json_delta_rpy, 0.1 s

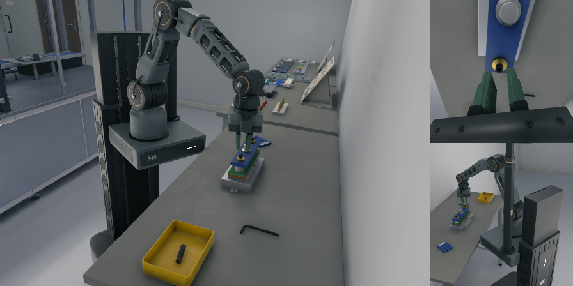R 484 107 149, 1 0 -100, 62 79 1, 19. Base. Camera 1076 -477 520, -71 57 -41, 60 79 6

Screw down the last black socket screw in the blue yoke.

{"arm": {"position": {"x": -0.5, "y": -0.5, "z": -4.1}}}
